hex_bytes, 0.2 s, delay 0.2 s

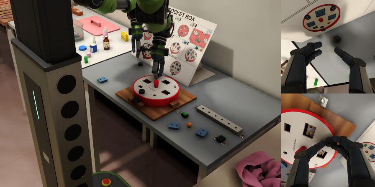R 80 765 1329, 0 100 0, 32 0 95, 14, tips 0 -15 144, 12 18 146, -12 14 146. L -14 769 1563, -1 100 7, 18 7 -98, 32, tips 0 25 145, 12 -24 147, -12 -24 146. Base. Camera 836, 0 55 84, 100 -1 0

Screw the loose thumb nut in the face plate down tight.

8067FF7FF7FC7FBAD6FF7800800800800800800800800800800800800800800800BEC800800800800800800800800800800800800
